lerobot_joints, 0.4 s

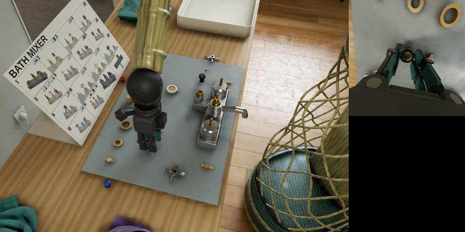R joints 99 19 46 91 -79 -50 96, 763 -49 47, 0 0 -100, -53 -85 0, 30. Torso joints 817. Camera 845 462 797, -18 -60 -78, -96 29 0
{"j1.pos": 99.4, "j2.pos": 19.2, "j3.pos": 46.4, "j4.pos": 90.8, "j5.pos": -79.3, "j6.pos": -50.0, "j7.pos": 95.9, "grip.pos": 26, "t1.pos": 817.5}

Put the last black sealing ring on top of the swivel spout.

{"j1.pos": 105.0, "j2.pos": 22.4, "j3.pos": 45.8, "j4.pos": 100.4, "j5.pos": -80.7, "j6.pos": -50.6, "j7.pos": 101.0, "grip.pos": 0, "t1.pos": 817.5}
